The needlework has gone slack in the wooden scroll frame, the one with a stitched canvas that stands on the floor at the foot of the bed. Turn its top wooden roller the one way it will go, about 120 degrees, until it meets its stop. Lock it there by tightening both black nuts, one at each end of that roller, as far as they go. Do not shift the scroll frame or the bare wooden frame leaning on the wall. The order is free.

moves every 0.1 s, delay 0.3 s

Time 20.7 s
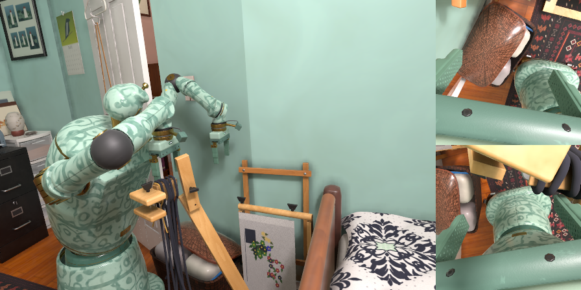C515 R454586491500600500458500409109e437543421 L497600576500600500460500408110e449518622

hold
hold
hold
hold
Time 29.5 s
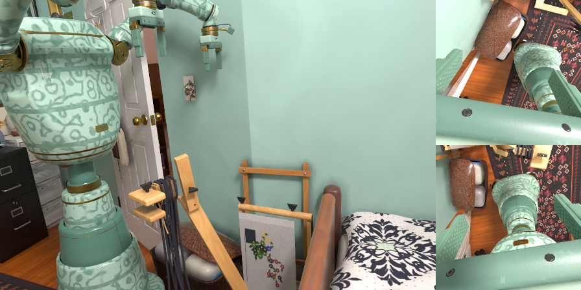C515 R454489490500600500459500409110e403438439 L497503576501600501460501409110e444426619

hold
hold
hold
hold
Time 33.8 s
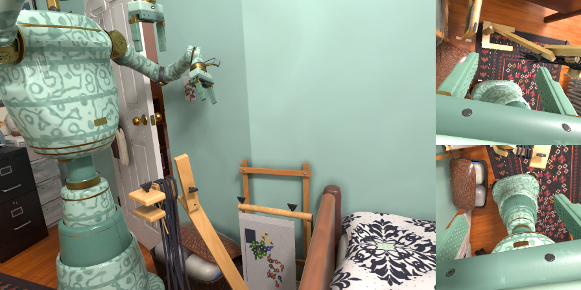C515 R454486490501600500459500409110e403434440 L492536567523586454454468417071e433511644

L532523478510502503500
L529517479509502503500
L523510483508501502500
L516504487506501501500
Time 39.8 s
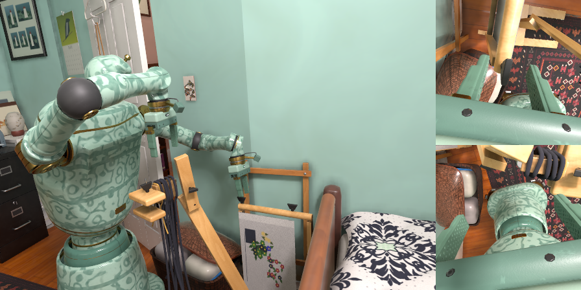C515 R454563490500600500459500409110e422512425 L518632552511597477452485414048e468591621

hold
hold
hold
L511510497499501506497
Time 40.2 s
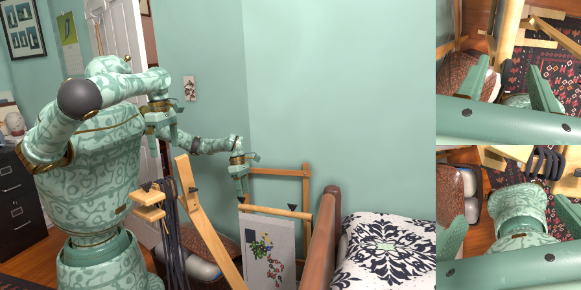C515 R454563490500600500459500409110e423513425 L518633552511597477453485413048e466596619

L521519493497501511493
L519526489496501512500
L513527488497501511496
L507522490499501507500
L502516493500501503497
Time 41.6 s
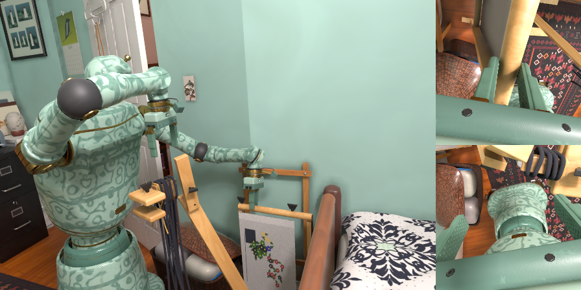C515 R454563490500600500459500409110e423513426 L527646546491595472455471416025e473600603

L500503501521501488500
L500503501521501488504e505500484
L501502501521501488500
L501502501521501488500
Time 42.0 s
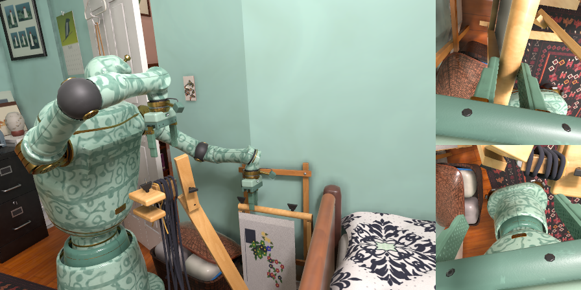C515 R454563490500600500459500409110e423513426 L527646546500599489453490412025e474599602

L501502501520501488500
L501501501515501491500
L500501500509501494510
L500501500504501497508
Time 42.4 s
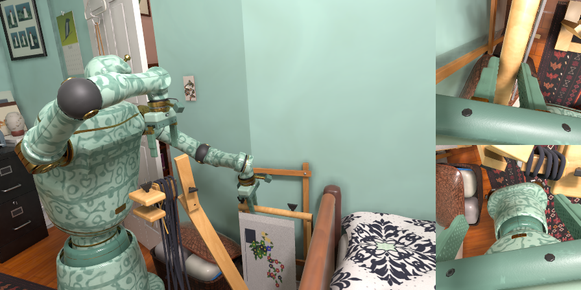C515 R454563490500600500459500409110e423513426 L527647546515597517455522414025e476600594

L500501500500501500500
L500500500491501506500
L499499500482500511503
L499499500475500515500
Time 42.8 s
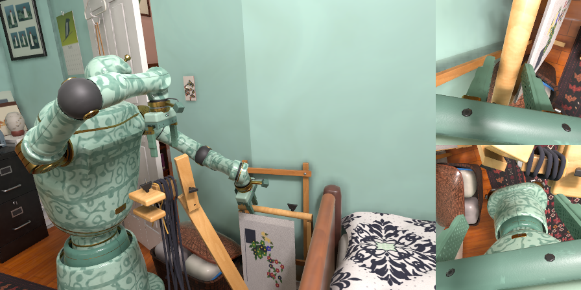C515 R454563490500600500459500409110e423513426 L527647547525590536458543420035e477600590

L499501500471500517500
L500503499471499517500
L500503499474499515500
L500502499481500510500
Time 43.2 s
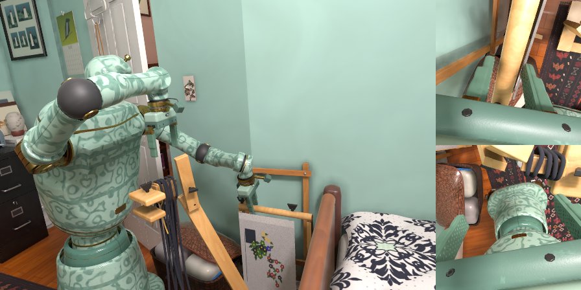C515 R454563490500600500459500409110e423513426 L527646546516597519454524414036e476599597

L500502500489500506482
L499502500495500503500
hold
hold
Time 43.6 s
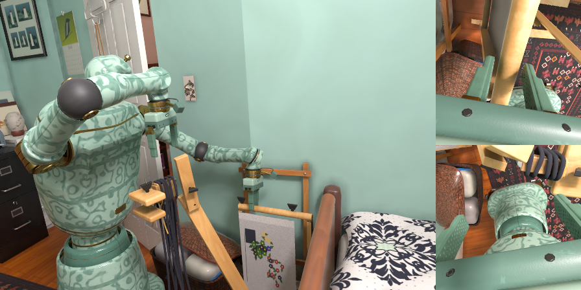C515 R454563490500600500459500409110e423513425 L527646546493597476454476415036e473599603

L500501500501500499500
L500501500506500496500
L500502500513500492500
L500502501518500490500
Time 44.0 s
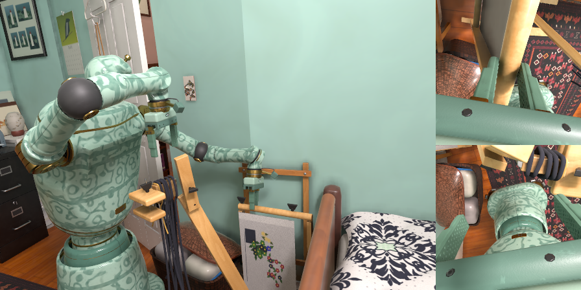C515 R454563490500600500459500409110e423513426 L527646546491595472455471416025e473600604

L500502501520501488500e506499488
L500502501521501488500
L500501501521501488500
L500501501521501488500
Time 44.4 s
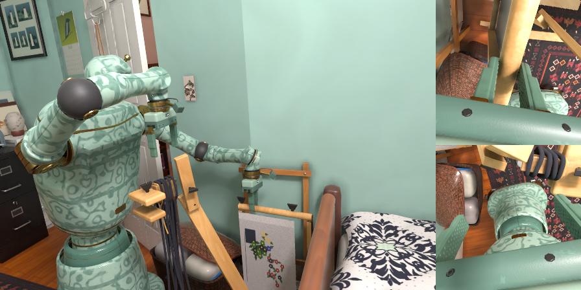C515 R454563490500600500459500409110e423512426 L527647546500599489453490412025e474599602

L500501501519501489500
L501501501514501492500
L501500501509501495510
L500500500505501497508
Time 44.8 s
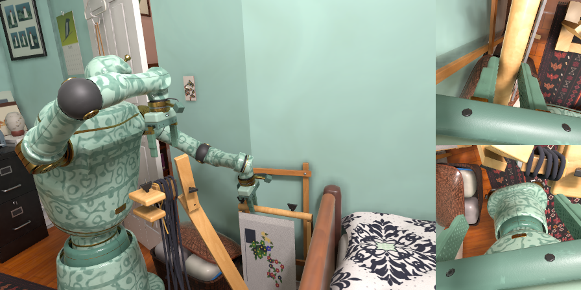C515 R454563490500600500459500409110e423513426 L527647546517596521455527415025e477599594

L500501500
hold
L500502501498500501500
L499500500490500506500
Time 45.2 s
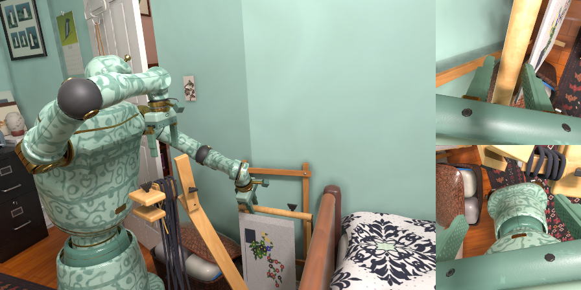C515 R454563490500600500459500409110e423513426 L527647547525590536458543420035e477600590

L498498499482500511500
L498500499475500515503
L499502499471500517500
L500502499471499517500
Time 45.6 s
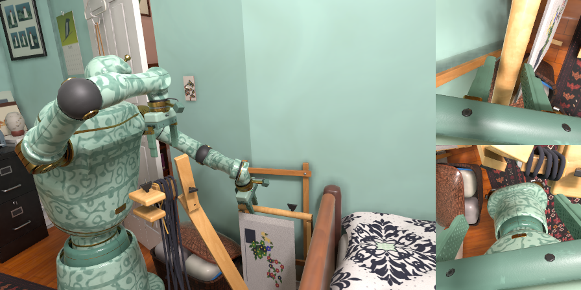C515 R454563490500600500459500409110e423513426 L527647547524591533457541420033e477600592

L500502499474499515500
L500502500482500510500e494503508
L500502499489500506482
L500502499495500503500
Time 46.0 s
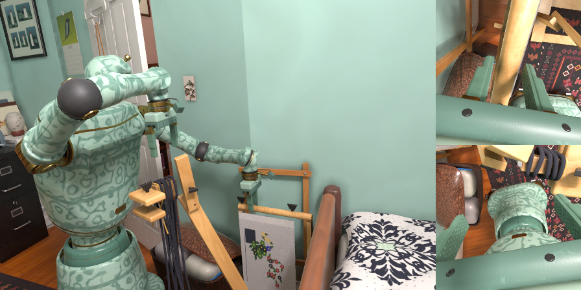C515 R454563490500600500459500409110e423513425 L527646546501600491453492412036e475599602

L500501500
hold
L500501500501500499500
L500501500506500496500
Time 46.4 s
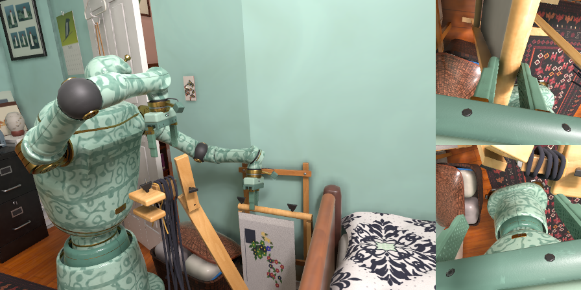C515 R454563490500600500459500409110e423513426 L527646546491596472455471416025e473600603

L500502500512500492500
L500502501517500489500
L500502501520500488500
L500502501521501488500
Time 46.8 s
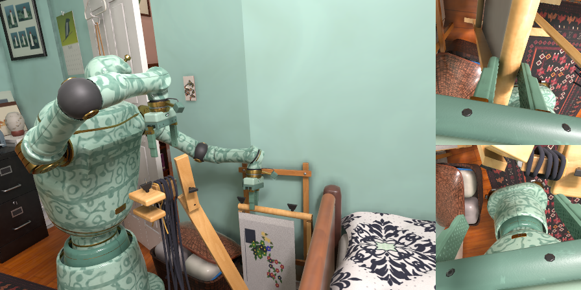C515 R454563490500600500459500409110e423513426 L527646546493597476454475415025e473600603

L500501501521501488500
L500501501521501488500
L501501501520501489500
L500501501515501492500
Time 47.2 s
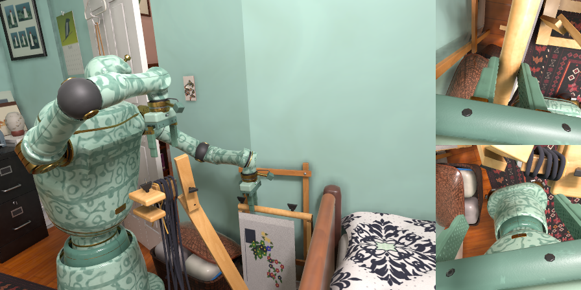C515 R454563490500600500459500409110e423513426 L527647546509599505454509412025e475599599

L500501500509501495500
L501501501505501497500
hold
hold
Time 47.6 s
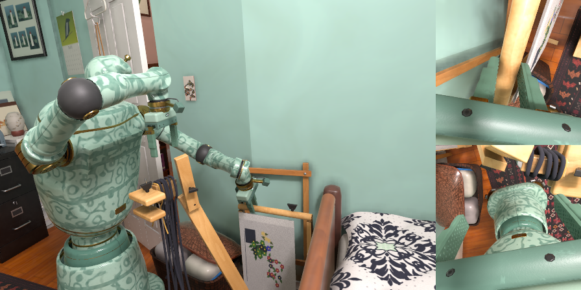C515 R454563490500600500459500409110e423513426 L527647546523592532457539419025e477600591

hold
L500501501501500500510
L500501501501500500508
L500501500
hold
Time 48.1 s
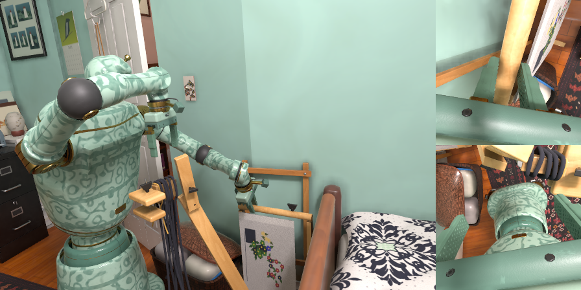C515 R454563490500600500459500409110e423513426 L527647547525590536458543420025e478600590

L499497498499500500500
L497489496498500501500
L494481495497500503500
L492475494495499504503
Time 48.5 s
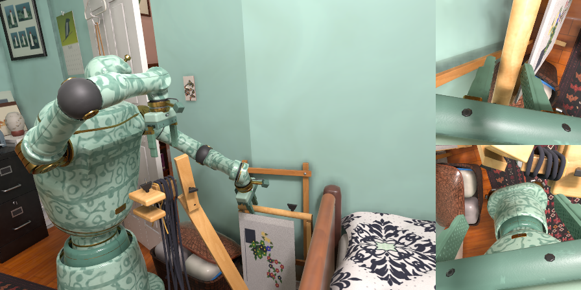C515 R454563490500600500459500409110e423513426 L527647547525590536457544421033e478600590

L490473498491499507500e513477516
L487475505487500510500e512471529
L485484512485500512500
L484494517484499513500
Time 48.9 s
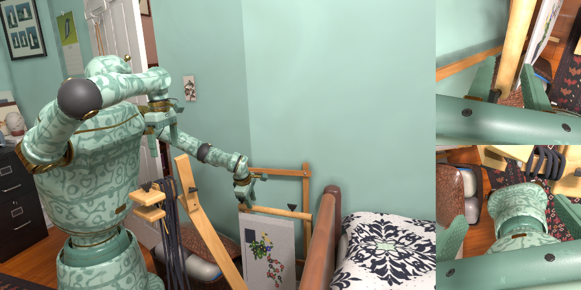C515 R454563490500600500459500409110e423513426 L525639544522592532456538419036e479597591

L486501518486499511500
L489503514489500508497
L493502509494500505500
L497501504498500502500
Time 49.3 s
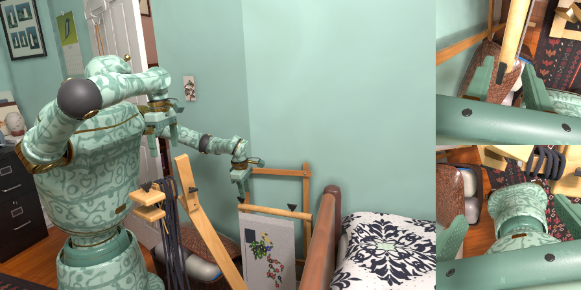C515 R454563490500600500459500409110e423513426 L518631549508599511453513413036e479590605

hold
hold
hold
hold
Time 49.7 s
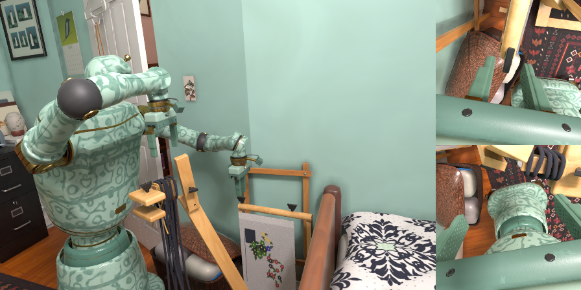C515 R454563490500600500459500409110e423513426 L515631553500600500452500412033e476590612

L499513500499500500494
L499524500499499501489
L499523501
L499515501500500500497
L499508500500500499500
L500504500500500499489
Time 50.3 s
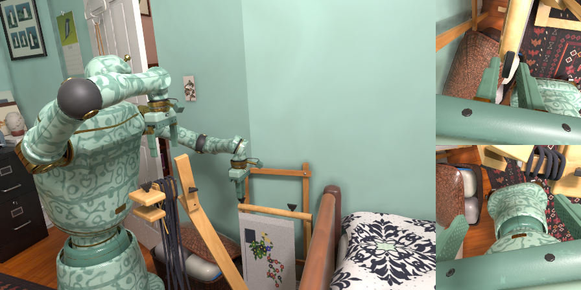C515 R454563490500600500459500409110e423513426 L515635553500600500452500412022e474593611

hold
hold
hold
L500502500500502500497
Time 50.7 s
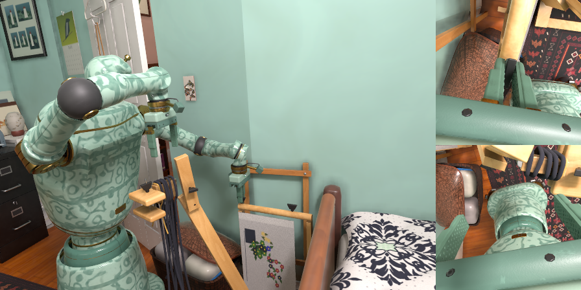C515 R454563490500600500459500409110e423512426 L515640553500600500453500412011e473595611

L500503500500513500500e499502498
L499504500500526500500
L499504500500541500500
L499504500500552501500e499505497
L499504500500556501500e498506496
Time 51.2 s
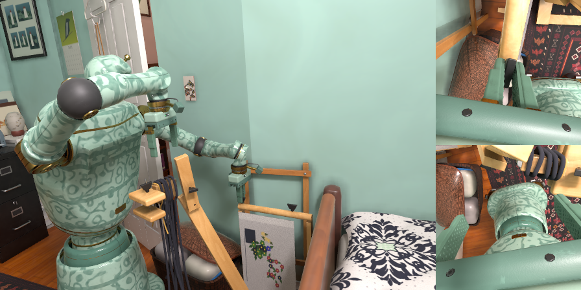C515 R454563490500600500459500409110e423512426 L515640553500600500441500419011e473595611

L499504499499557501500e498505497
L499504499499557501500e498504497
L499504500499557500500e498504497
L499504500499557500500e497505497
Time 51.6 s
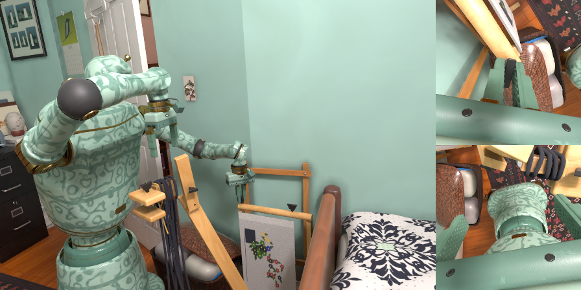C515 R454563490500600500459500409110e423513426 L515640553500600500402500482011e472598610

L499504499500557501500e498505496
L499504500500557501500e498504496
L499504500499557501500e497504497
L499504500499557501500e497505497
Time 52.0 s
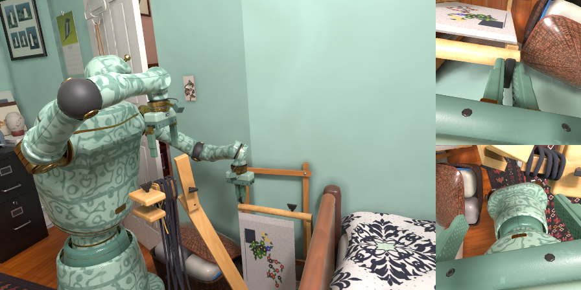C515 R454563490500600500459500409110e423513426 L515640553500600500422500562011e470600608

L499504500499556500500e498505497
L499504499499551500500e498504497
L498504499500544501500e498503496
L499504500500533501500
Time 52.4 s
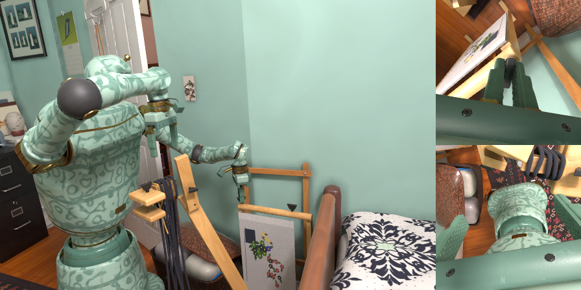C515 R454563490500600500459500409110e423513426 L515640553500600500485500599011e469603606

L499504500500522500500
L499504500500511500500
hold
hold
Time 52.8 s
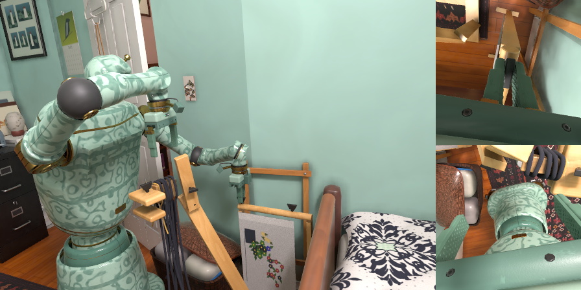C515 R454563490500600500459500409110e423512426 L515640553500600500550500586011e467605604

L499504500500502501519
hold
hold
hold
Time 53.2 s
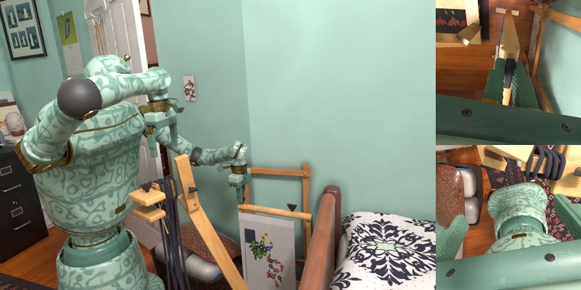C515 R454563490500600500459500409110e423512426 L515640553500600500555500584012e467605604

L500500500
L500494501500497500500
L500486501500494500500
L500481500
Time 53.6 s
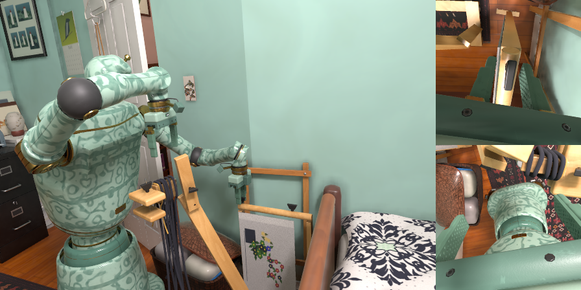C515 R454563490500600500459500409110e423512426 L515641553499600500556500583031e467605604

L501480500500496499503
L504486498499484499500
L507492496498469499500
L513495493498458498500e510491496
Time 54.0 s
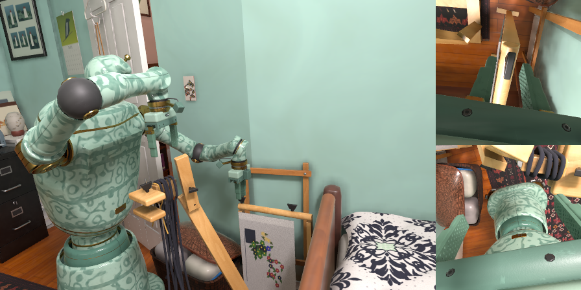C515 R454563490500600500459500409110e423512426 L515634553500600500551500586031e470601606

L518496490498451497500e510493491
L521497487496447497500e512492489
L524497486495447498500e512492486
L527498485495447498500e512493482
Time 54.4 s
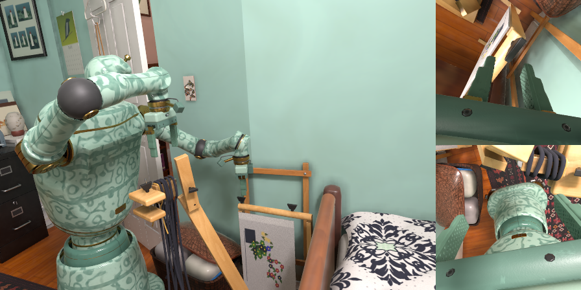C515 R454563490500600500459500409110e423513426 L519630550503600498503502600034e474597606

L528499483495447498500e511493479
L529501482493448498500e510494476
L531501481492448499500e510494474
L532502481492447499500e510494472
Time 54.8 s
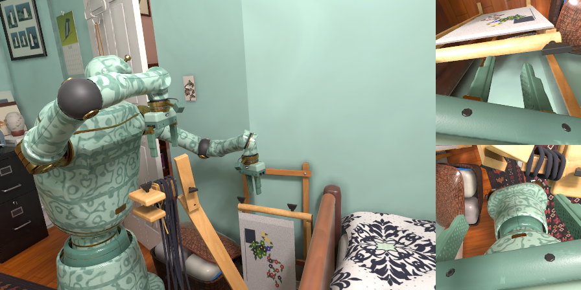C515 R454563490500600500459500409110e423513426 L529629545507600495437508578034e478595600

L532504482492447499500
L531504482491448500500
L530504482490449500500
L526504484490453500500
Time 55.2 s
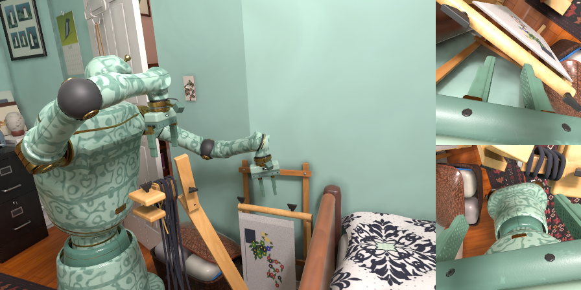C515 R454563490500600500459500409110e423513426 L544629537513599492401513498034e483593588

L522505487491458500500
L517504490492467500500
L512503493494476500500
L506502497497488499500
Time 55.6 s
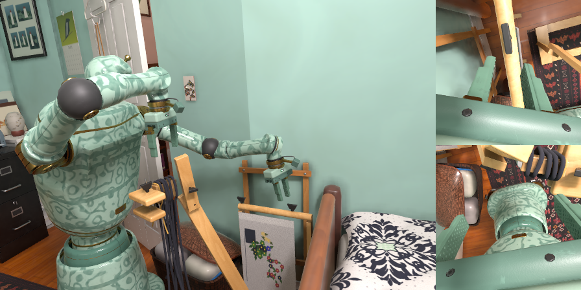C515 R454563490500600500459500409110e423513426 L556630531517598490423507436034e486589576

L501501499499496499500
hold
L500501500
hold
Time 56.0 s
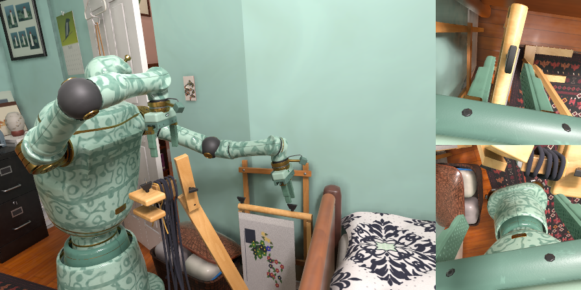C515 R454563490500600500459500409110e423513426 L561631527521597488452500412034e487586570

L500502499500501500493
L502512498
L504521496500500499488
L503520496
L502514497500500500486
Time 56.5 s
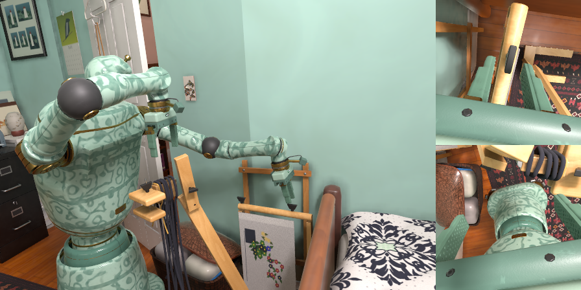C515 R454563490500600500459500409110e423513426 L561632527521597488452500412034e487586570

L502508499
L501504499500500500488
hold
hold
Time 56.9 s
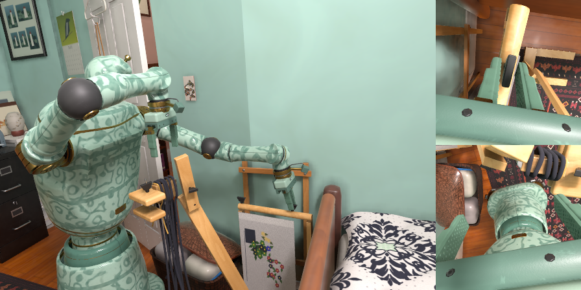C515 R454563490500600500459500409110e423513426 L563640526521597488452500412020e487586566

hold
L501501500500502499500
L501502500503513498500
L501503500506526497500
L500503500509539495500
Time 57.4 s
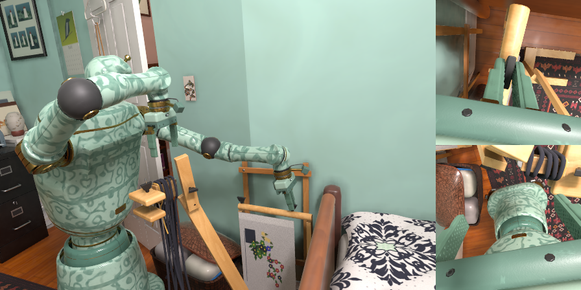C515 R454563490500600500459500409110e423513426 L563640526521597488452500412011e487585565

L501503501511549493500
L501503501513554493504
L501503501514555492500
L501503500513555492500
